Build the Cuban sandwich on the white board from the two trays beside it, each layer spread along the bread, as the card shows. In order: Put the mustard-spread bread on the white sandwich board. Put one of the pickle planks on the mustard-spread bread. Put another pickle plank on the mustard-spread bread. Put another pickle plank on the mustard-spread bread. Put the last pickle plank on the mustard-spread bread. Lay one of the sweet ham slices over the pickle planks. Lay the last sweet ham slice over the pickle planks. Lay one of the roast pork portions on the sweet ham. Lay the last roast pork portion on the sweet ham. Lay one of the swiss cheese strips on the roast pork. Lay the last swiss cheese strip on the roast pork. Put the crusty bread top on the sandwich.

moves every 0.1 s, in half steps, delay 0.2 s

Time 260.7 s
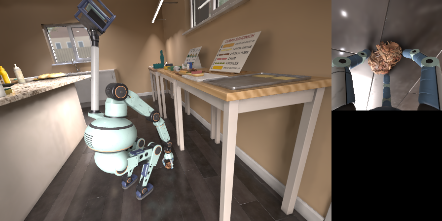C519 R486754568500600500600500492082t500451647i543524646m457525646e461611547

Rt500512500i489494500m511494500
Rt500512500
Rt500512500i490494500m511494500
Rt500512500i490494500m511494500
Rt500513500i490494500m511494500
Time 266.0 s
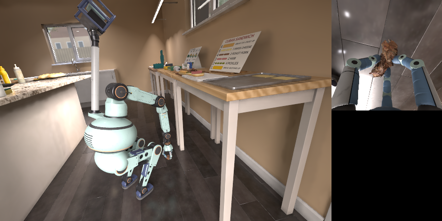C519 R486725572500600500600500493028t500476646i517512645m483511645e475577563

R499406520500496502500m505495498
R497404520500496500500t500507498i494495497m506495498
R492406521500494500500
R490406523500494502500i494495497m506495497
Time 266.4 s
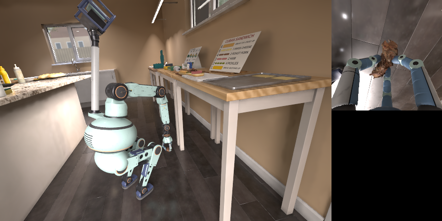C519 R487707576500600500600500496026t500477646i517511646m483511645e477557569

R486406522500492502500t500508497
R484406522500490502500
R482408521498490502500
R478410523498490500500
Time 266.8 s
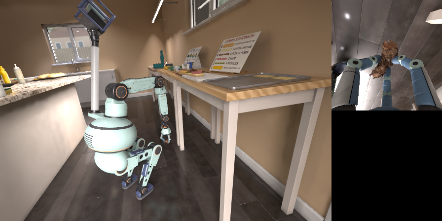C519 R484686581500600501600500501025t500477646i516511645m484510645e474536572

R476408522498488500500
R474410522498486500500
R471410525498486500500
R469410525500486502500t500507498
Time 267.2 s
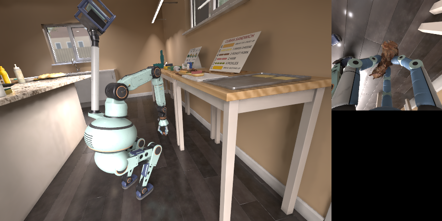C519 R479666586500600500600500510024t500478646i515511645m484510645e468516572

R468410521500486502500
R464412520500484500500
R460414519500484500500i496495498m505495498
R456414519498482502500t500507498
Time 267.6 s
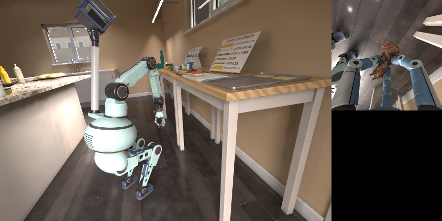C519 R471644591501600500597499522021t500479646i513509644m485510645e459499569

R453416514498482502500t500506498i498498499
R449418513500482502500t500505498i499499500m504496498
R447422511500482502500t500503499i501500501m502497499
R441422510500480500500t500502499i502500501m501498499
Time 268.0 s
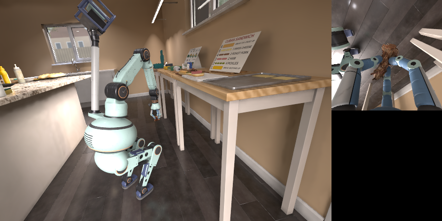C519 R463627594500600500594500534018t500480646i512507644m485510645e448483563

R440424508500480500500i502500501m500498500
R438424507500480502500t500502500i502501501
R440426508500480502500t500502500i502501501m501498500
R440424508498480502500t500501500i502501501
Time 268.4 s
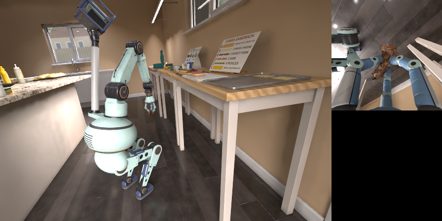C519 R450610596501600500588499547021t500480646i513508645m483511646e438471554

R440424508498480502500t500502499
R437424509500480500500
R440426508500480500500m502498499
R440426508500482502500
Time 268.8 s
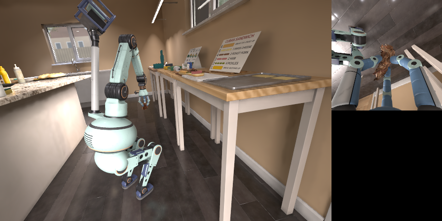C519 R436593598500600500580500560024t500479647i515509646m483511647e430462543

R444432508500482502500t500498500i503502500m498501500
R450440508500484502500i503502501
R459450505500486502500
R469460505500490502500
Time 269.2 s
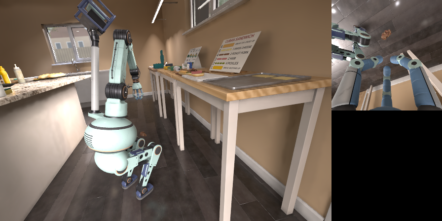C519 R422576599501600500569499572025t500479646i517510646m483510646e426457534

R477472502498492500500
R487486502
hold
hold
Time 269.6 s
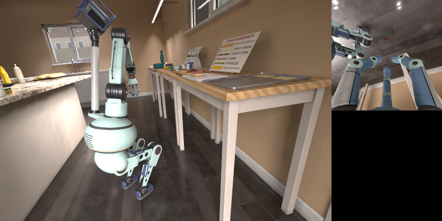C519 R417570600501600500565500576026t500479646i518511647m482511646e426456531

R500500500
hold
hold
R507524505500506500500t500494500i506503500m494503500
R514550511500514500500t500482500i516509500m484509500
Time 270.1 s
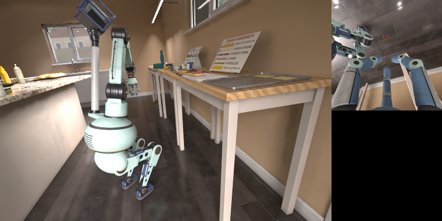C519 R417570600501600500565500576026t500479646i518511647m482511646e426456531

R522574516500520500500t500472500i525514500m475514500
R526590517502526500500t500478500
R529600519502528500500
R529600519500528500500
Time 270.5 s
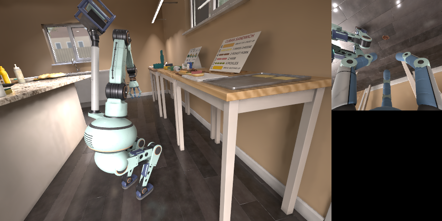C519 R421582603500600499573500568069t500456647i536521647m464521647e426461542

R529600519500528500500
R529602519502528500500
R527602517502528498500
R526602515500530498500
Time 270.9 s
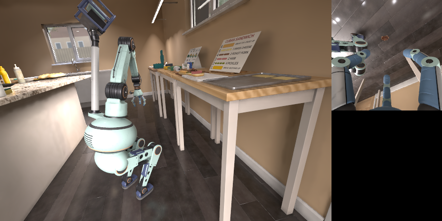C519 R427604607500600499586501551085t500449646i544525647m456525646e430473560

R525602510500530500500
R523602506502530500500
R522604502502530498500
R521606498502532498500
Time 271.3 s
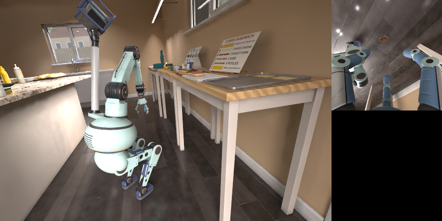C519 R433627610500600499595501530085t500449646i544525647m456525646e435489574

R521604496502532500500
R521602496500532500500
R519604495500532500500
R517602495502530500500
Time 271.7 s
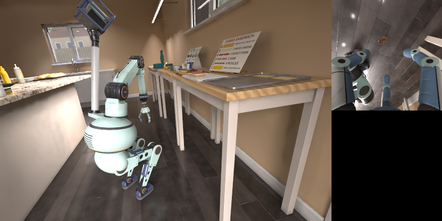C519 R438653609500600499600500503085t500449646i544525647m456525646e439508584

R516606491502528498500
R514606488500524498500
R509604485500520500500
R505604483500516500500
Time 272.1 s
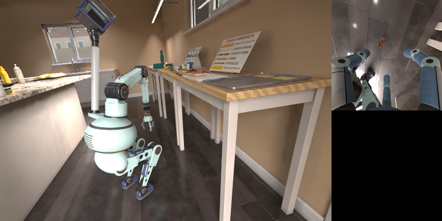C519 R441673608500600500599500484085t500449646i544525647m456525646e443529589

R501602482502512500500
R498602479502508500500
R494604475500506500500
R494600477500504498500
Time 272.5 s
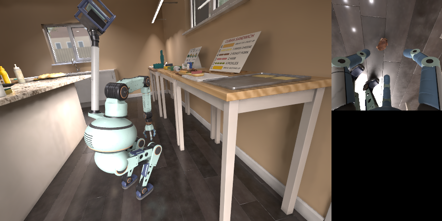C519 R441696603499600499596500473085t500449646i544525647m456525646e445551590

R494596479
R494594479502502498500
R495584481
R495574481502502500500
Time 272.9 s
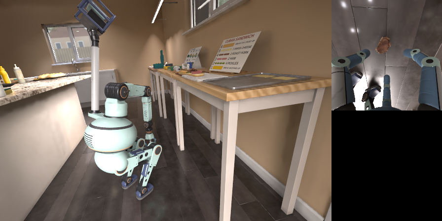C519 R440720597500600499596500471085t500449646i544525647m456525646e443572586

R495566483
R497562483502500498500
R498556487
R498548489
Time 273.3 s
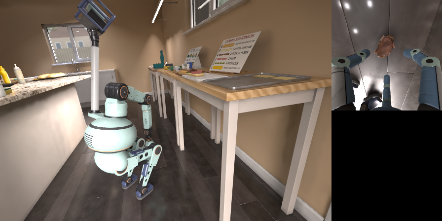C519 R439734593500600499595500470085t500449646i544525647m456525646e441587581

R499530496
R500512500
hold
hold
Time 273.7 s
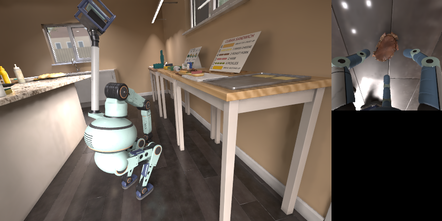C519 R438742591500600500595500470085t500449646i544525647m456525646e439594577

hold
hold
R499516506499502494500
R498532510496502487500
R496538510494502487500
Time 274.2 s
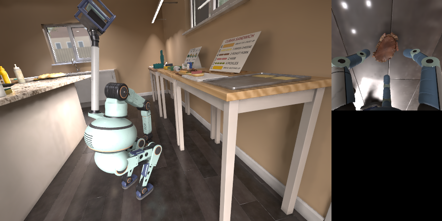C519 R438743591501600500595499470085t500449646i544525647m456525646e438596577

R498536510496502489500
R499530506
R500524502
R500514502
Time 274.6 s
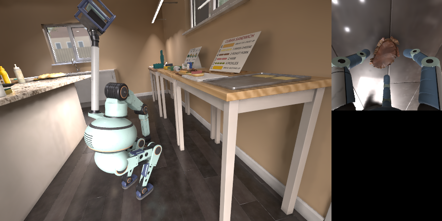C519 R438750593509600496594490468085t500449646i544525647m456525646e431605571

hold
R502500500500500498500
hold
hold
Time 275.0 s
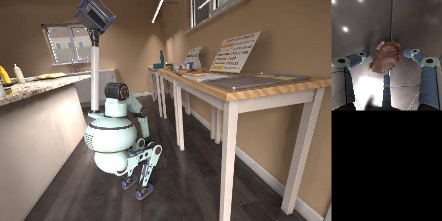C519 R438753593510599496594490468086t500449646i544525647m456525646e430607570

Rt500506500i495497500m505497500
R500502500t500512500i490494500m510494500
Rt500512500i490494500m510494500
Rt500512500i489494500m510494500
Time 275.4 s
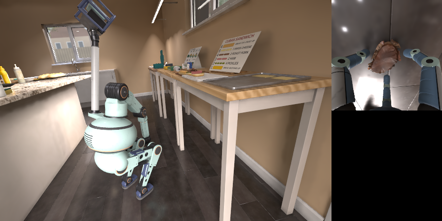C519 R438753593510599497594489468080t500452646i542524647m459524646e430607570

Rt500512500i489494500m510494500
Rt500502500i497499500m502499500
Rt500505499i493496498m507496498
Rt500508498i489494496m510494497
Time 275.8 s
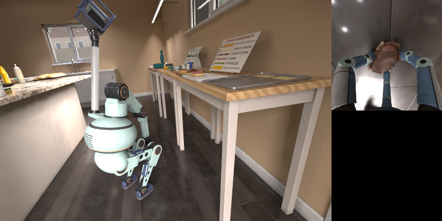C519 R438753593510599496594489468051t500466647i529517647m471517647e430608570

Ri490494497
Rt500507498m507496498
Rt500506499i495496499m506496499
Rt500506499
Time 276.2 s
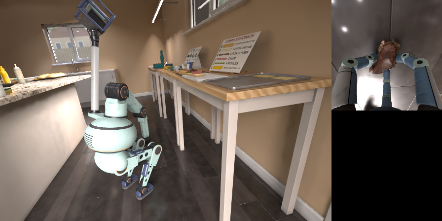C519 R438753593510599496594489468037t500471645i521513644m478513645e430608570

R500502500t500506499i495497499m505496499
Ri495497499
R500502500t500504499i497498499m503498499
Ri499498500m501498500
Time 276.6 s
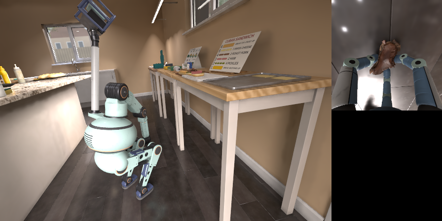C519 R438753593510599496594489468034t500472646i519512645m479513645e430608569

R500502500t500502500i501499500m500499500
Ri501499501m500499500
Rt500502500i501499500m500499500
Rt500501500i500499500m500499500
Ri500499500
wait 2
Rt500504499i496497498m505496498
Rt500507498i491494497m509494497
hold
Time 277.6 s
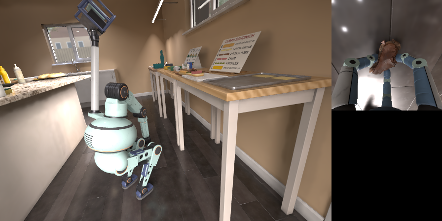C519 R438753593510599496594489468038t500472646i522514646m477514646e430608569

R500500500t500507498
R500498500498500498500t500507498i494496498m506495498
R500496500499500496500
R500494500499500496500t500507498i495496498m506495498
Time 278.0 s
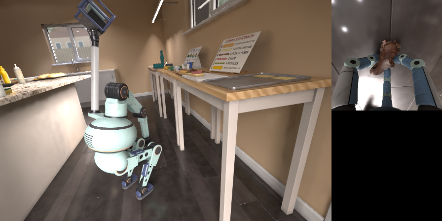C519 R438753593511599496594488469031t500474646i518511645m481512645e430608570

R498492500499500496500t500507498i495496498
R498492500499500494500t500507498
R498492500497500493500t500507498i495496498
R500492500497500493500t500507498m505496498
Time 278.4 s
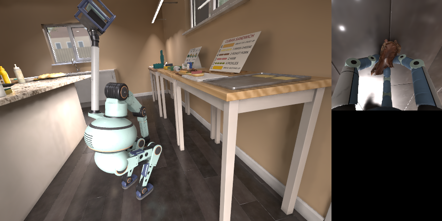C519 R438751593515599495594484469027t500475646i517511645m484510645e429606571

R500492500497500493500t500507498i495495498
R500490500497500493500m503498499
R500490500499500494500t500506498i495495498
R498492500499500496500
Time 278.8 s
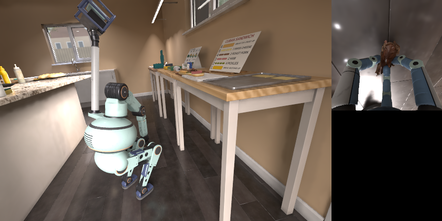C519 R438749593519598493593479469021t500478645i515511645m488507643e427605573

R498494498497500495500
R500494500t500506498i496495498m501499499
hold
Ri496495498
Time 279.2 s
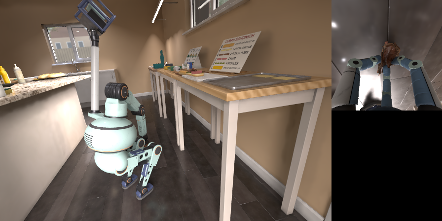C519 R438747593523597492592476469018t500480645i514511644m488506643e426603574

Rm501500500
hold
Ri496495498
hold
R500492500m501500500
R500480500i496495498
R500468502
